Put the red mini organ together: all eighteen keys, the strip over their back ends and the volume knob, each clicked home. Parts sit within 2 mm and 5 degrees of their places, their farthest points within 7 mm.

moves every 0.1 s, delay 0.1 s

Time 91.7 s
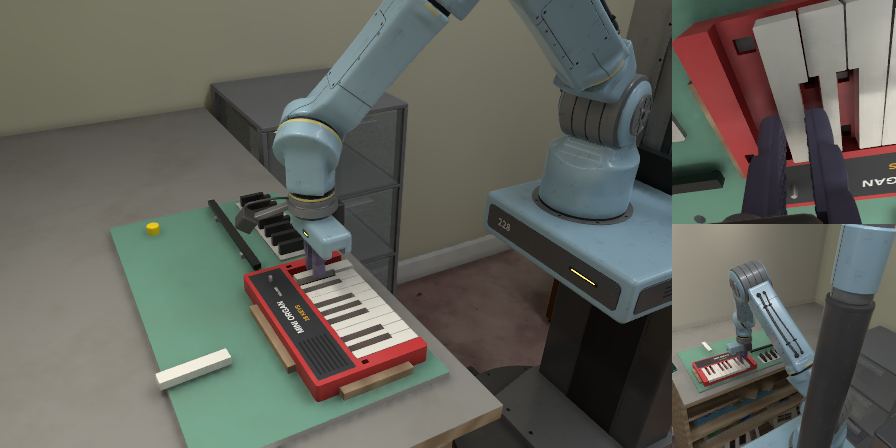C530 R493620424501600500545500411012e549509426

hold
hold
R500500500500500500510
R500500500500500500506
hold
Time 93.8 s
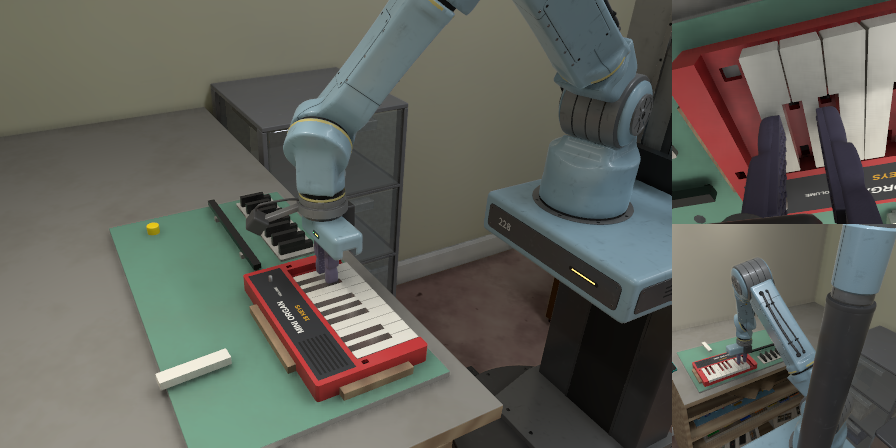C530 R497620423502600497545496411018e550507428

R496486495
R491484491
R483486482501499500500
R476489474
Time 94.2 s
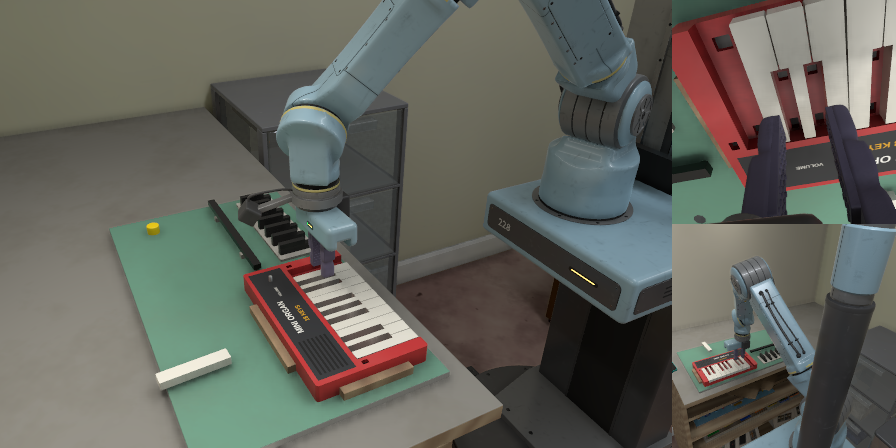C530 R493614419502600497545496411023e552507426

R472494467501498500500
R469498466
R468500465501499501500
R468500465501499501500
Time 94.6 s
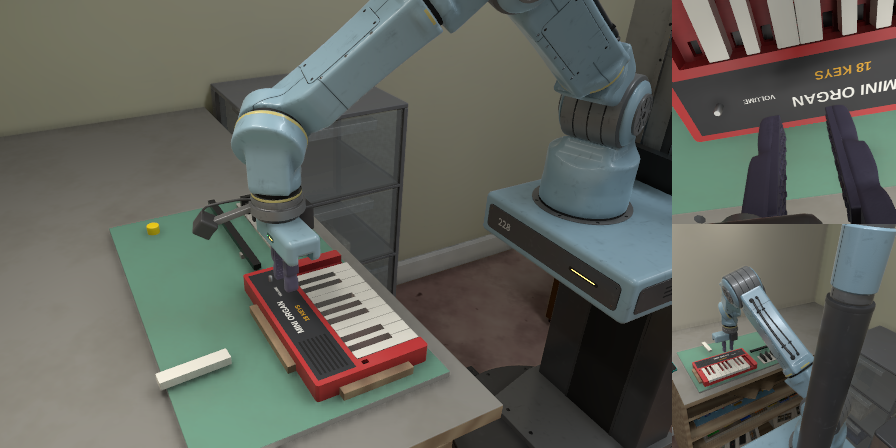C530 R480612404502600498547498412023e547517419

R469500466500498501500
R469501467500498501500
R471505468
R473508470501499500500
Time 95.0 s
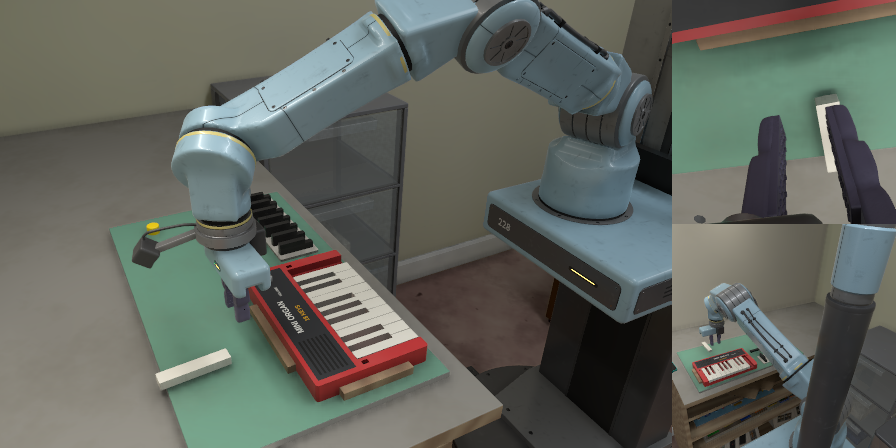C530 R467613390501600499549498413023e539533415

R478512476
R483514483500499501500
R490513490
R495511495
